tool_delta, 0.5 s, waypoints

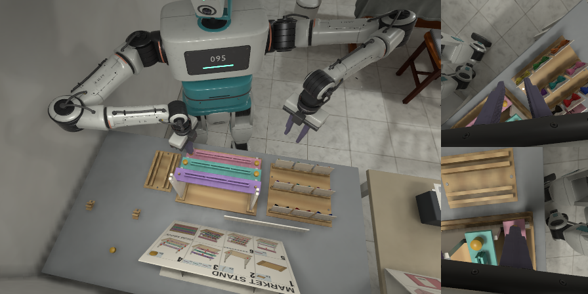R -146 843 431, 1 100 -1, 42 0 91, 0. L 250 723 428, 0 100 0, 72 0 -69, 40. Base. Camera 1730, -2 88 47, 100 2 0

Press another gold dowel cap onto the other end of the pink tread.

R500499501500500500500 L498501500500500500500 B500500500
